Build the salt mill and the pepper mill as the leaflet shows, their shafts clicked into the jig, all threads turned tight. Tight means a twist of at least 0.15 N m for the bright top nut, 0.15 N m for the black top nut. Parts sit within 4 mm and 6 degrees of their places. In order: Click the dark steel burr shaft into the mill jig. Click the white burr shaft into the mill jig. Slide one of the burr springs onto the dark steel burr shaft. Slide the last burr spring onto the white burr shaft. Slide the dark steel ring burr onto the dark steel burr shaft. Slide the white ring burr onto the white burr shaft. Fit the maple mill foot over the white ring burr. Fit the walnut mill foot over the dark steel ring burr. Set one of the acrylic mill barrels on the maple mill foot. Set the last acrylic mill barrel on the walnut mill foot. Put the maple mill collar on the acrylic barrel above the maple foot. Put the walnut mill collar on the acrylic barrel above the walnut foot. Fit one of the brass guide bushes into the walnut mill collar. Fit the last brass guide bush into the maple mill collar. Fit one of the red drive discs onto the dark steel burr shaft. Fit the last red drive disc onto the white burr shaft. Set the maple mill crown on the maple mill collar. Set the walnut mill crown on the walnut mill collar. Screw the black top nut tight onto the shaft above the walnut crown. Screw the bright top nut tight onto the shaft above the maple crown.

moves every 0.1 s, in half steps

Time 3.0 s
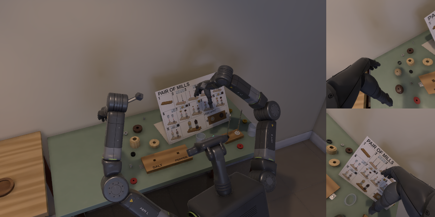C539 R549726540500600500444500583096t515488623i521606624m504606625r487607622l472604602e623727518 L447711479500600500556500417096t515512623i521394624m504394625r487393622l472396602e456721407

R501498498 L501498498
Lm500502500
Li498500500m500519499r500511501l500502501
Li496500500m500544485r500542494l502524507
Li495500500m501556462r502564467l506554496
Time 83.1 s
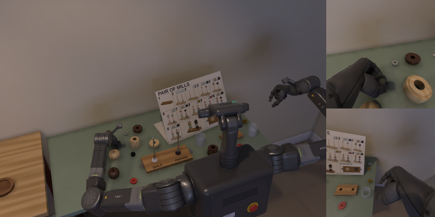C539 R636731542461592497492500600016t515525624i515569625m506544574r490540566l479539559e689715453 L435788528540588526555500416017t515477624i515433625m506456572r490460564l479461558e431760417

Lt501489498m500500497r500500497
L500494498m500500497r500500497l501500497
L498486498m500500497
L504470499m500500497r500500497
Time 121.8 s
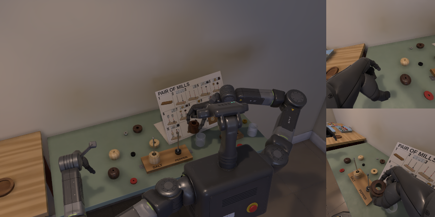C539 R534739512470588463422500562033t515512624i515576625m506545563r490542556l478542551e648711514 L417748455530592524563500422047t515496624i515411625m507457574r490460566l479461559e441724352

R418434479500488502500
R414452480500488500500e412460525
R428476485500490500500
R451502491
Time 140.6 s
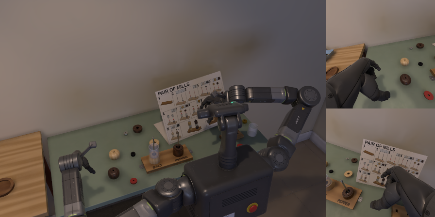C539 R552734523463592489468499595053t515500625i515593626m506543574r490540566l478539560e658700504 L417748455530592524563500422047t515496624i515411625m507457574r490460566l479461559e441724352

R617524540498524500500e588558441
R619530540500524500500
R617538540500524498500
R615542537500524498500
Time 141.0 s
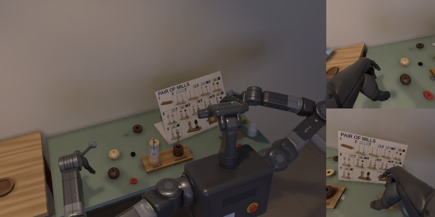C539 R574740530461592494483499599053t515500625i515593626m506543574r490540566l478539560e673713492 L417748455530592524563500422047t515496624i515411625m507457574r490460566l479461559e441724352

R613548537498524498500
R610550534500524500500
R610556534500522500500
R608558532500522500500
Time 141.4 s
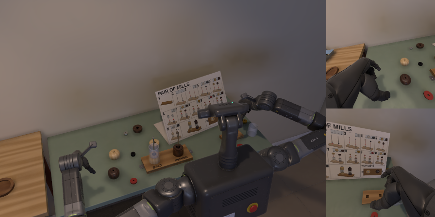C539 R595749537461592500499499600053t515500625i515593626m506543574r490540566l478539560e683727478 L417748455530592524563500422047t515496624i515411625m507457574r490460566l479461559e441724352

R606560532500522498500e526560423
R604562529500524498500e519556428
R601564529500522500500
R595562525500522500500
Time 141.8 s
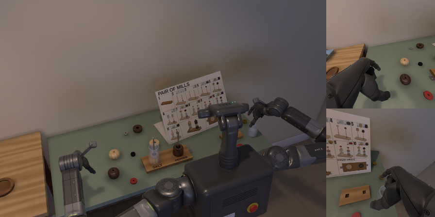C539 R615761543461592506513499599053t515500625i515593626m506543574r490540566l478539560e688737464 L417748455530592525563500422047t515496624i515411625m507457574r490460566l479461559e441724351

R572550519498516500500
R548532513500512498500
R523516508
hold
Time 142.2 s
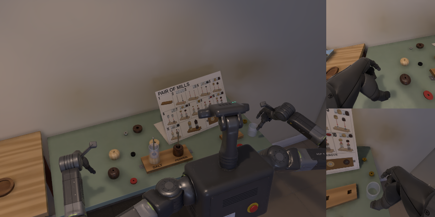C539 R626768545462592509522499598053t515500625i515593626m506543574r490540566l478539560e689740457 L417748455530592524563500422047t515496624i515411625m507457574r490460566l479461559e441724352

hold
R500500502
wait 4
R497500504
hold
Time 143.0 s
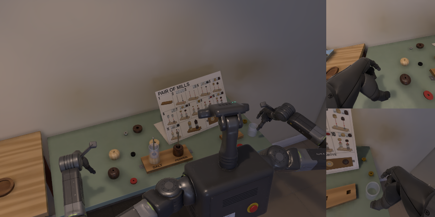C539 R626769546462592509522499598053t515500625i515593626m506543574r490540566l478539560e689740457 L417748455530592524563500422047t515496624i515411625m507457574r490460566l479461559e441724352

hold
hold
R493512505t500501500i500498500
R489526506t500503500i500496500
R482540507i500496500e498500510
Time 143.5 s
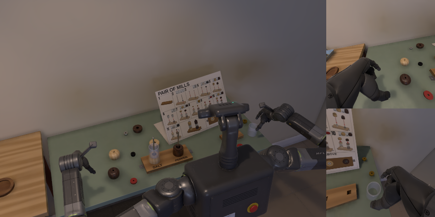C539 R625771546462592509522499598051t515501625i515592626m506543574r490540566l478539560e689740458 L417748455530592524563500422047t515496624i515411625m507457574r490460566l479461559e441724352

R480544509t500503500i500496500
R482536509t500503500i500496500
R487526506t500503500i500495500
R493514503t500503500i500496500
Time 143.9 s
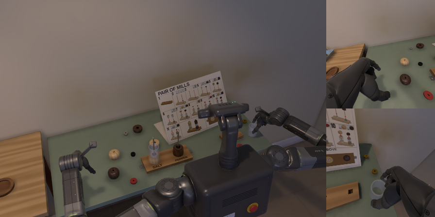C539 R622778547462592509522499598045t515505625i515586626m506543574r490540566l478539560e688739460 L417748455530592524563500422047t515496624i515411625m507457574r490460566l479461559e441724352

Rt500503500i500495500
Rt500503500i500495500
Rt500503500i500495500
Rt500503500i500495500
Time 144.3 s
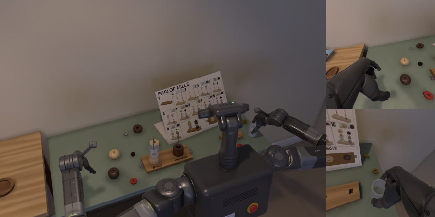C539 R622779547462592509522499598039t515508625i515580626m506543574r490540566l478539560e688739460 L417748455530592524563500422047t515496624i515411625m507457574r490460566l479461559e441724352

Rt500503500i500495500
Rt500503500i500495500
Rt500503500i500495500
Rt500504500i500495500
Rt500501500i500498500
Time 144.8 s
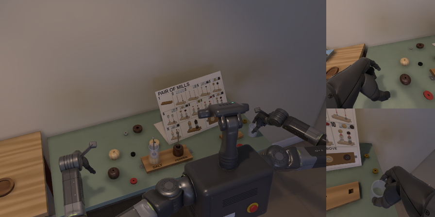C539 R622779547462592509522499598033t515511625i515575626m506543574r490540566l478539560e688739460 L417748455530592524563500422047t515496624i515411625m507457574r490460566l479461559e441724352

Rt500506500i500494499m500500498r500500499l501500499
R500496502t501511499i501490498m500500497r500500497l501500497
R500488502t500512499i501489498m500500497
R496474501t500513499i501488498m500500497r500500497
R487456502i501487498m500500497r500500497l501500497
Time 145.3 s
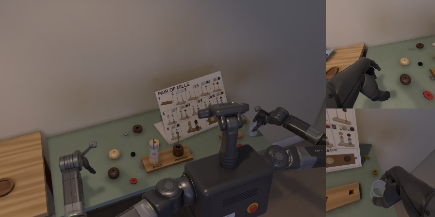C539 R622776547462592509522499598031t515512625i515574625m506543571r491540562l479539557e688739461 L417748455530592524563500422047t515496624i515411625m507457574r490460566l479461559e441724352

R470438499498498500500m500500497
R448428497m500500497r500500497
R428422495500496500500m500500497r499500497l500500498
R416422493500496500500
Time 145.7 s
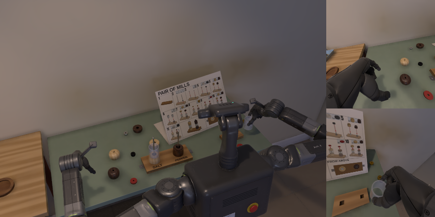C539 R611762546462592508520499598032t515512625i515573626m507543567r490540559l479539554e687734468 L417748455530592524563500422047t515496624i515411625m507457574r490460566l479461559e441724352

R410422490500496500500t501513498m500500497r500501498l500501498
R407424485500496500500
R406428481500494500500
R405428475500494502500m500501498r499501499l500501499e453430571
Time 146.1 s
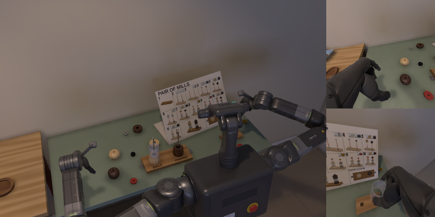C539 R594748543462592507517499598031t515512624i515573626m507543564r491541558l479540552e681723483 L417748455530592524563500422047t515496624i515411625m507457574r490460566l479461559e441724352

R405432473500494502500e445420565
R406436469498494500500
R403440464498494500500m500501499r500501499l500501499
R402446460500494500500
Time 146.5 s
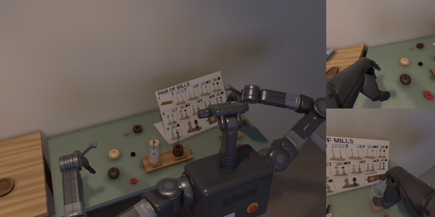C539 R575736536462592505514500599032t515512624i515573626m507545563r490542556l478541551e670708495 L417748455530592524563500422047t515496624i515411625m507457574r490460566l479461559e441724352

R402452456500494502500
R403456454500494500500e416422537
R401462451500494500500e411422531
R398466449500494500500e404426527
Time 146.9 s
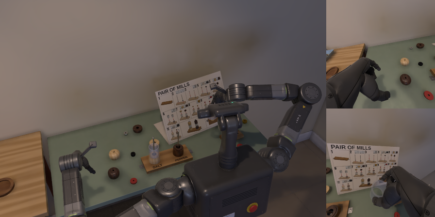C539 R556728527462592504510500599032t515512624i515573626m506545562r490542556l478542551e654693503 L417748455530592524563500422047t515496624i515411625m507457574r490460566l479461559e441724352

R398474449500494502500e400436522
R398480449500494502500e397442518
R398488449500494502500e392448513
R396492448500492500500e389456508
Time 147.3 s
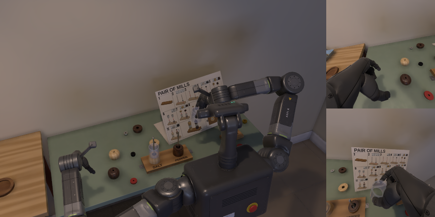C539 R536725517461592503506500600032t515512624i515573626m506545562r490542556l478542551e634681507 L417748455530592524563500422047t515496624i515411625m507457574r490460566l479461559e441724352

R399498451e389464504
R404506456500494500500e394472499
R423512466500496502500
R447522478500496502500
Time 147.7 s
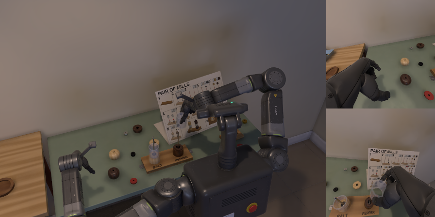C539 R519727509462592501503500600032t515512624i515573626m506545562r490542556l478542551e613675507 L417748455530592524563500422047t515496624i515411625m507457574r490460566l479461559e441724352

R476524489
R492520497
R502512500
hold
